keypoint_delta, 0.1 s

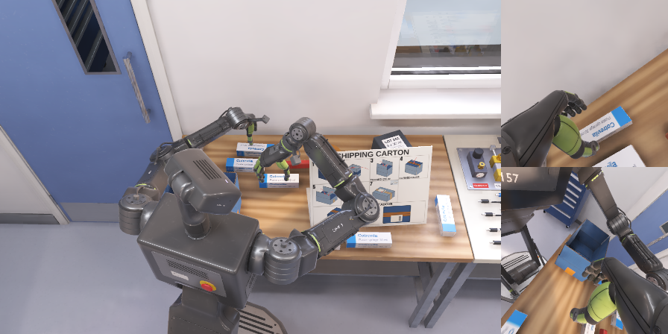R -8 1236 919, 7 99 -10, -99 8 9, 64, tips 15 7 125, 21 86 125, 4 86 125, -12 86 122, -28 89 109. L -89 1398 1258, 9 99 -5, -13 -4 -99, 64, tips 15 -7 124, 21 -86 125, 4 -87 125, -12 -87 122, -27 -89 109. Base. Camera 2331, -5 79 62, 100 7 0

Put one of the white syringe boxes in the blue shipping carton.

R500500499495500501504499500i500500500m500500500r500500500l501499500 L499509501502501507500500498t500500500i500500500m500500500r500500500l500500500 B500500500
